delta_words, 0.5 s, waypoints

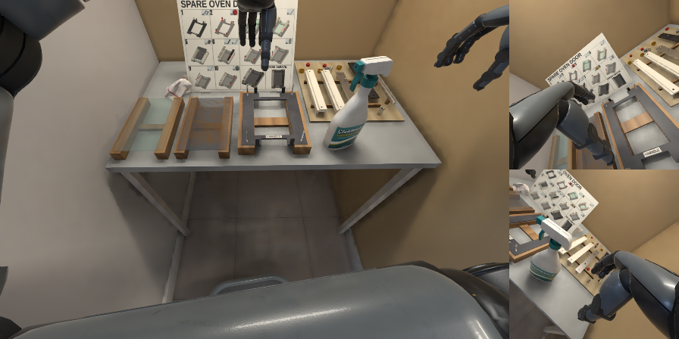R 419 204 385, 0 100 -1, -20 1 98, 72, tips 17 4 124, 28 91 125, 6 94 125, -17 91 121. L 14 212 485, 0 100 0, 14 0 -99, 96, tips 17 13 122, 29 -106 123, 6 -107 125, -18 -107 121. Base. Camera 444, 0 82 57, 100 0 0

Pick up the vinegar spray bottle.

R left 66 up 44 away 97 tipaway 1 ccw 4 close 7t500501500i499497500m500495500r500498500 L left 1 tipaway 0 B500500500
